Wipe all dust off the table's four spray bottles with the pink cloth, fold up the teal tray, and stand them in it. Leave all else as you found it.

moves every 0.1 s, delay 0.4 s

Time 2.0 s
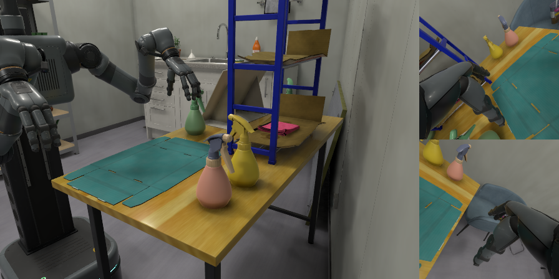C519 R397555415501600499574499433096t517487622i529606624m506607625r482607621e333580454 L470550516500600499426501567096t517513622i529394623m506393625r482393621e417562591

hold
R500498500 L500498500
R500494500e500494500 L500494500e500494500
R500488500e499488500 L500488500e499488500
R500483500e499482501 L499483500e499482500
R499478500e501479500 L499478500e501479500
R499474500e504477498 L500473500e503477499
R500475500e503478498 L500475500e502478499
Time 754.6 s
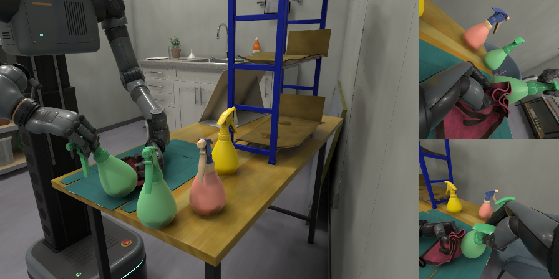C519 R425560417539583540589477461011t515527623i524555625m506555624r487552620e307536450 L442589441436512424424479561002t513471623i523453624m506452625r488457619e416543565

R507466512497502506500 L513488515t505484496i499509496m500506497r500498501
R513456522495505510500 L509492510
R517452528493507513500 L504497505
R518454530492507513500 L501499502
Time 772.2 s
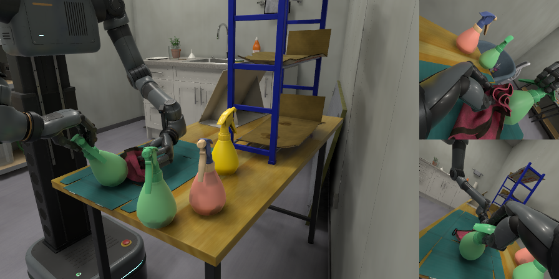C519 R416561426522583551549445568011t515527624i524555625m506554624r487551620e319526427 L447585449424521439435487575003t514472623i523453624m506452625r488455619e423541568

R489498511485466484500e503475478 L469501530500493505500
R491499508487472487500e502478481 L476502513t505477493i499512494m500507496
R494500505491480491500e501482486 L484503495t506473491i499513494m500508496r500501500
R498504502495489496500e501489492 L488503488t506475492
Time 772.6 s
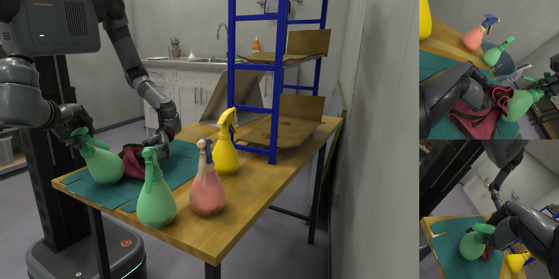C519 R412561429519589542493459591011t515527624i524555625m506554624r487551620e327523422 L442585458427519434432484571003t514472623i523453624m506452625r488455620e417542576

R500506501e502497498 L490503489t505483495i499508496m500506497r500499500
R500506502500500500500t507537484i498478489 L491502491r500499500
L493501494
L497501497
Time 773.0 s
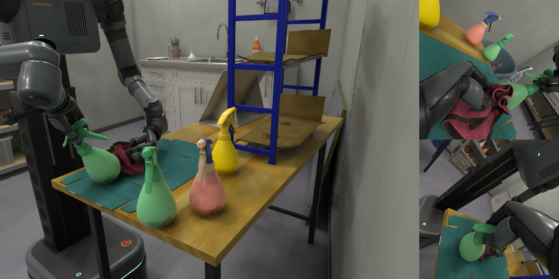C519 R409561433521592534453479586011t515527624i524555625m506554624r487551620e328514414 L432586461430516431429482568002t513472623i523454624m506452625r488455620e408541584

hold
Lt505481495i499510496
R501505501 Lt505477493i499512495m500507496
L499501499500499501500t506472490i499515493m500509495r500501500
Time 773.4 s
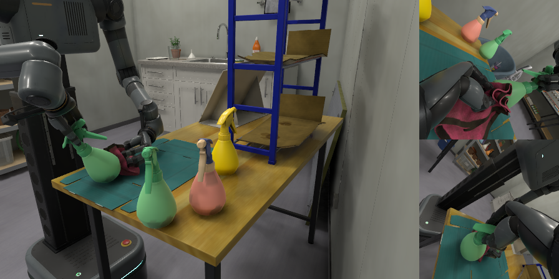C519 R409561432521592534452480585011t515527624i524555625m506554624r487551620e328513413 L429586458430516431429482568003t514472623i523453624m506452625r488455620e407542582

L493501502500496503500t507469488i499516492m500510495
L488501505500494504500t506472490i499513493m500509495
L497500501500500500500t507469488i499515492r500501499
L510500493500507496500t507466486i499518491m500511494r500502499
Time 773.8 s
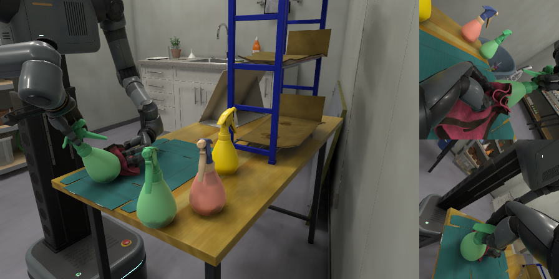C519 R409561432521592534452480585011t515527624i524555625m506554624r487551620e328513413 L429586458430516430429481568002t513472623i523455623m506452625r488455620e406542582

L516500486500511494500t507465485i498519490
L515500483499511493500t507468487i499517491m500510494
L512499481498511493500t507464485i499518490m500510494
Rt503536485i498476488m500492496 L508499482498510494500
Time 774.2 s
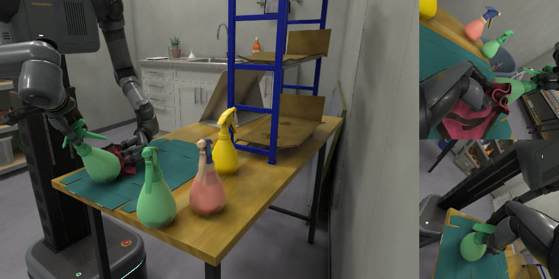C519 R409561433521592534452480585011t516527624i524555625m506554624r487550620e328513413 L428586458430516431429481568002t513472623i523454623m506452625r488456619e406542582

L500497493499502499500
L492497506501493504500
L486498512502489506500
L483499513501489507500m500511494
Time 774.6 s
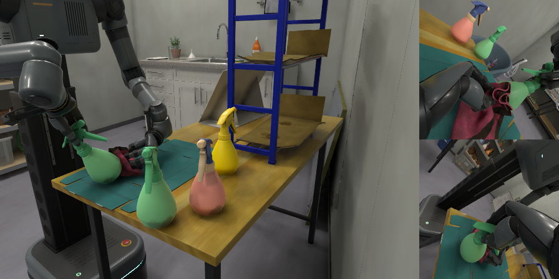C519 R409561432521592533453480586011t519528624i524557625m506553623r487548619e328513413 L433587453421522442439489579002t514472623i523454623m506453624r488457619e416542573

L482501512500489507500
L484503509500490506500
L497503502500497502500
Rt503535485i498476489r500496498 L511502494500506497500t507468487i499517491m500511494
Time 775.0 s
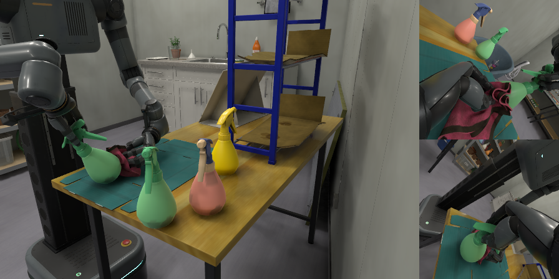C519 R409561432521592534452480586011t516528623i524556625m506554624r487550620e328513413 L429586457428518433431483570002t513471623i523454623m506452625r488457619e409542580

L517501487499511494500t506473490i499514493m500509495r500499501
L515502484499512493500t506476492i499512494m500508496r500498501
L511501482498511493500t505483495i499508496m500506497r500498501
L507499482498509495500t505479494i499510496m500506497
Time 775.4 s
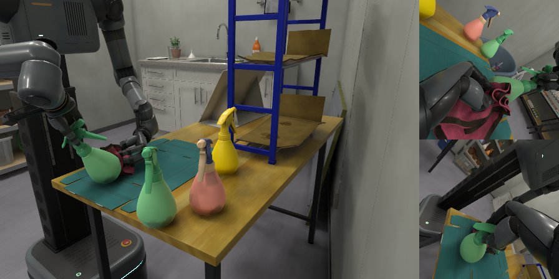C519 R408561432521592534452480586011t516528623i524556625m506554624r487550620e328513413 L427586458430516431429481568002t513471623i523454623m506452625r488457619e406542582

L500497493500502499500t505475492i499512494m500507496
L492497506502494504500t506471490i499514493m500507496r500501499
L486498512502489506500t506468488i499516492m500509495
Rt502535485 L483500513501488507500t507465486i499518490m500510494
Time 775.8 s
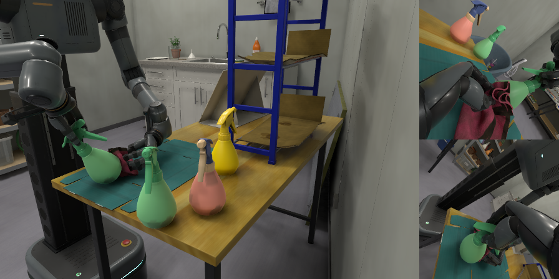C519 R409561432521592533453480586011t517528623i524557626m506554623r487549619e328513413 L433587452421522442439490579003t514473623i523454623m506453624r488455620e416542572

L481502513500488508500t507464485i498519490m500511494r500501500
L484504510499490507500
L497502502500498502500
L511500493501506496500t507467487i499517491m500511494
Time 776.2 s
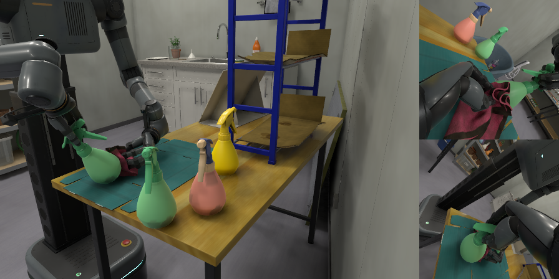C519 R409561432521592533452480585011t515528623i524556625m506554624r487550620e328513413 L429586456428518433431483570002t513472623i523454623m506452624r488456619e409542580

L516500487500511493500t506473490i499514493m500509495r500499500
L514500484499512493500t505479494i499510496m500507497r500498501
L511499481498511494500t505479494
L508499481498509495500t505475492i499512494m500507496
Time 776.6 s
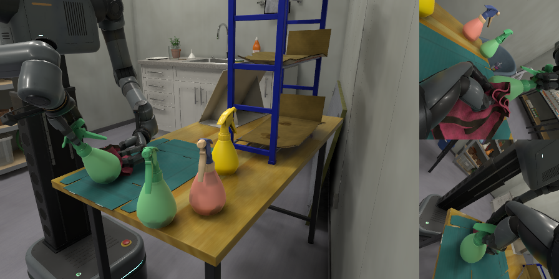C519 R408561432521592533452480585011t515528623i524556625m506554624r487550620e328513413 L426586458431515429428481566002t513471623i523454623m506452625r488457619e403542583

L501498492499502499500t506471490i499513494m500507496r500501499
Rt500535486i498474487m500493497 L495498504501495502500t506467487i499514492m500508495
L493499506502495503500t507465486i499517491r500502499
Lt507463484i499518490m500510494
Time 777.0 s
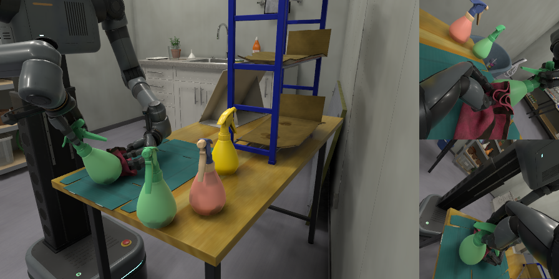C519 R409561432521592533453480586011t518528623i524557626m506554623r487548619e328512413 L432587452421522442439489579002t514473624i523455623m506454624r488455620e416542572

Lt507464485
hold
hold
R501503502 L503498502
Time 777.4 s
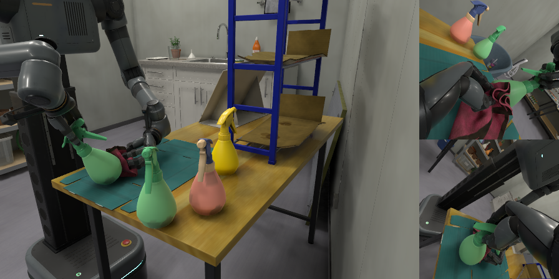C519 R409561432521592533453480586011t516528623i524556625m506555624r487550620e328513413 L431586454424521439436486576002t514472623i523454623m506453624r488457619e414542576

R501500502 L508496506
R504495504498500503500i498476489m500491496 L513493510t507467487i499517492m500510495
R507489507496500505500 L517490513t506474491i499513494m500507496r500499501
R511482512493500507500i498477489r501493497 L518487515t505481495i499508496m500505497r500498501
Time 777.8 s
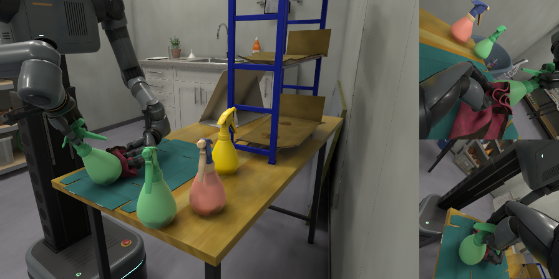C519 R409561432521592533453480586011t515528623i524556625m506555624r487550620e328513413 L432586454424521439436486576002t514472623i523454623m506453624r488457619e414542576

R515477515492502509500 L517486515t505482495r500498501
R517475512496515513500 L514489511
R518475506501530516500 L510492508
R518475503503538516500t505536486i498478489m500490495r501491496 L505496504
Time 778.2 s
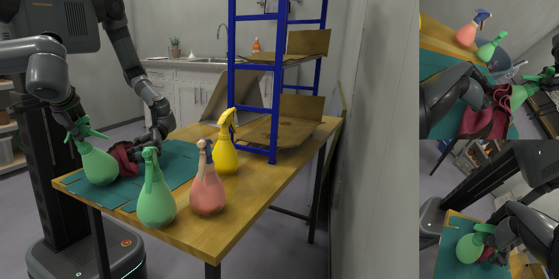C519 R411557435515595528454482587011t513528623i524555625m506555625r487552621e332511412 L438581459424521439436486575002t514473623i523455623m506453625r488456619e416541580

R518475502502539516500 L501499501
R517476503501539515500
R517476504499540513500e485489494
R517477504498540512500
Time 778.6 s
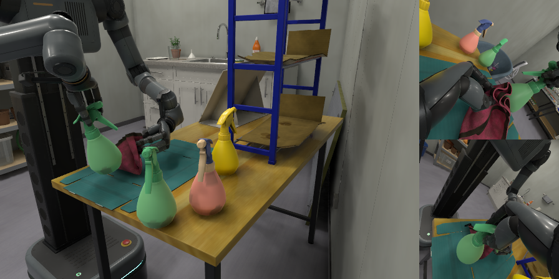C519 R418548438503597522485478596011t513528623i524555625m506555625r487552621e336510411 L443578463424521439436486575003t514472623i523454623m506452624r488455620e418540583

R516477504498540511500
R515478505497540510500
R515478505496541509500
R514478503495541507500t506536486r501491495
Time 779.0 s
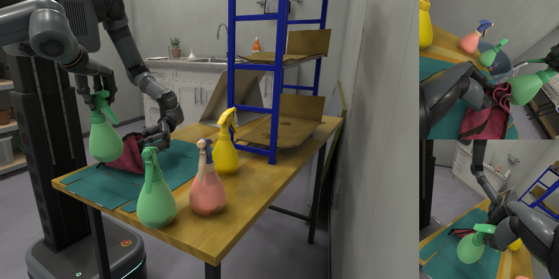C519 R425538440495597522545482587011t513527623i524554625m506555625r487552621e332507409 L443578463424521439436486576003t514472623i523454623m506452624r488455620e418540583

R512478502495541505500
R509482499497541503500
R506487496499541501500r501493496
R504493495499540500500e502511504
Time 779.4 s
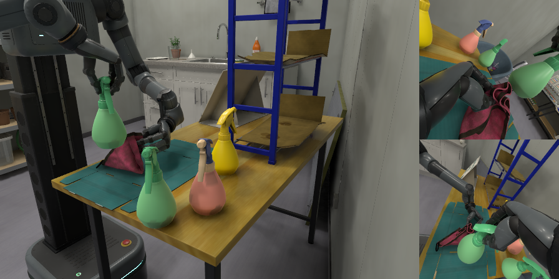C519 R431529442493598521589496546011t513527623i524554625m506555625r487551621e327501407 L443578463424521439436486576003t514472623i523454623m506452624r488455620e418540583

R503497495499539500500
R503499497499532500500
R503499498499523500500
R502500499500512500500
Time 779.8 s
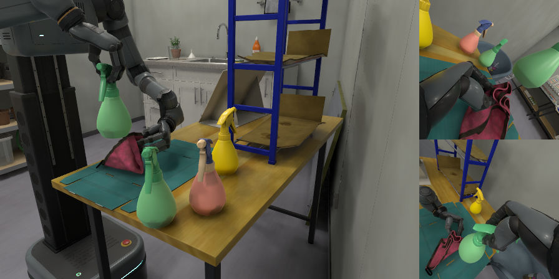C519 R435522441503598520598501480011t514527624i524554625m506554624r487550620e327500406 L443578463424521439436486576003t514472623i523454623m506452624r488455620e418540583

R500500499500504500500
hold
R499499500t506537485r500494497
hold
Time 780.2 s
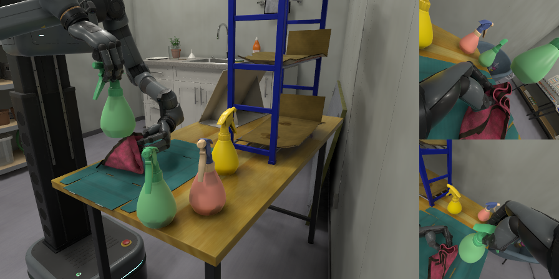C519 R437522439510598517585500447011t514527624i524554625m506554624r487550619e331504408 L443578463424521439436486576003t514472623i523454623m506452624r488455620e418540583

R500499501499499500500
R500499501500492500500
R500499500500483500500
R499499500500472500500
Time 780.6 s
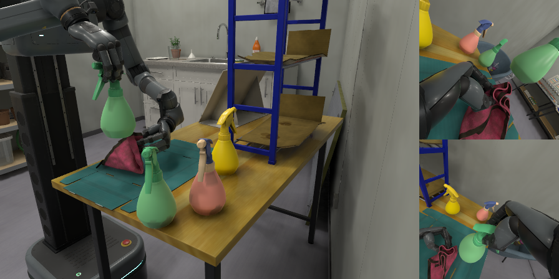C519 R437522439510598517584500446011t515527624i524555625m506554624r487550619e331504408 L443578463424521439436486576003t514472623i523454623m506452624r488455620e418540583

R499499501501461500500
R499499502501456499500
R500498502501455499500
R500498502501455499500
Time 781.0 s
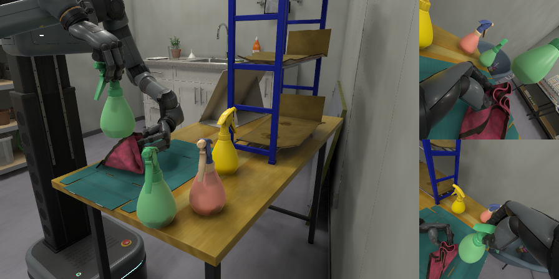C519 R437522440506598518595501468011t515527624i524555625m506554624r487550619e328502407 L443578463424521439436486576003t514472623i523454623m506452624r488455620e418540583

R500498503501455499500
R500498504501455500500
R500499505501455500500
R499499506501455500500
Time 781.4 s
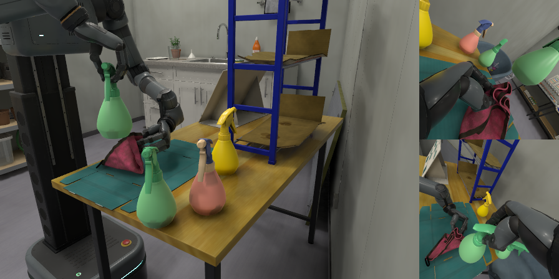C519 R436522440495598518597500525011t515527624i524555625m506554624r487550619e329497405 L443578463424521439436486576003t514472623i523454623m506452624r488455620e418540583

R498499506500456500500
R498498505500462500500
R498498504500472500500t507537485
R499499502500484500500
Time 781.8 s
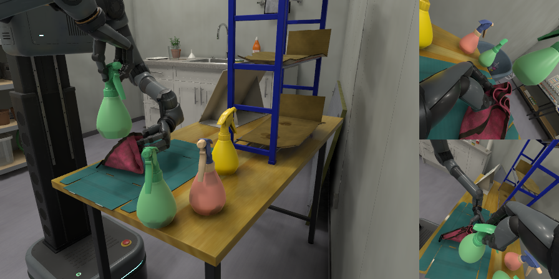C519 R435522442484598511554499584011t515527624i524555625m506554624r487550619e346496405 L443578463424521439436486576003t514472623i523454623m506452624r488455620e418540583

R499499501
R499499500500499501500
hold
hold
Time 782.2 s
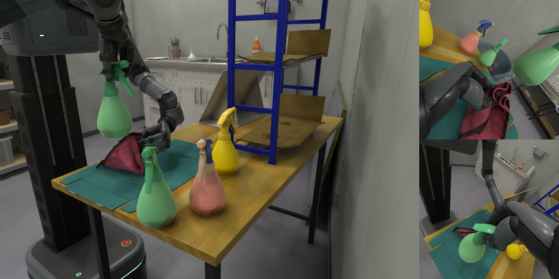C519 R435522443482598503514499599011t515527624i524555625m506554624r487550619e358495408 L443578463424521439436486576003t514472623i523454623m506452624r488455620e418540583

R495501498502494497500 L501501501500499500500
R488504494505487494500 L501502501
R481513488508480490500e484504497 L501502500500498501500
R477522485510475486500e479503495 L501501500
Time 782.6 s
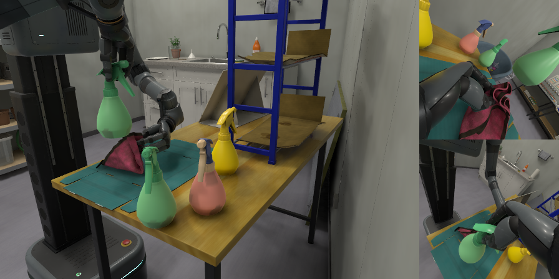C519 R435522443481598503513499599011t515527624i524555625m506554624r487550619e358495408 L443578463424521439436486576003t514472623i523454623m506452624r488455620e418540583

R475532484509472484500e476502495 L501502500500498501500
R474540484508472483500e475503496 L501502500
R474546485507473481500e474510500 L502502501500499501500
R475550485506474480500e474516503 L502502501500498501500
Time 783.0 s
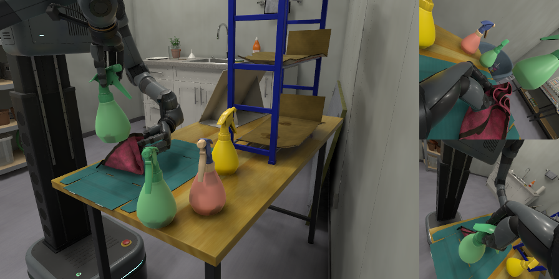C519 R429526440491599509489490599011t515527624i524555625m506554624r487550619e355496407 L443579463425520437434486574003t514472623i523454623m506452624r488455620e417540583

R479544488504479483500e478514504 L501502500
R485534491502485487500 L500502500500499501500
R491523494502492491500 L501502501500499501500
R494516495502498495500 L502502501500498501500
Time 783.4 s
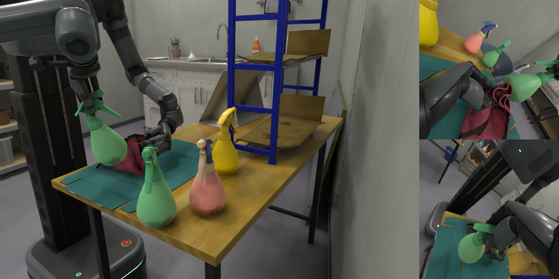C519 R419544433511597521448488584011t515527624i524555625m506554624r487550619e344499406 L444580463426519436433485573003t514472623i523454623m506452624r488455620e417540583

R497511497 L502502501500498501500
R499508499 L500503500
R500506501 L495507495500499500500
R500506502 L490511490
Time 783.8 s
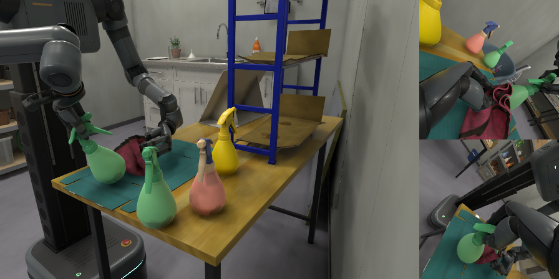C519 R414559429524593529431495573011t515527624i524555625m506554624r487550619e335505408 L445581463427518434431484571003t514472623i523454623m506452625r488455620e416540583

R501507502501500500500 L487511487t505481495m500506497
R501508501 L486507486t505477493i499511495m500507497
L487504486t506474491i499513494m500508496r500501499
Rt506538484m500491495r500499500 L488503488t505481495i499510496m500506497r500499500
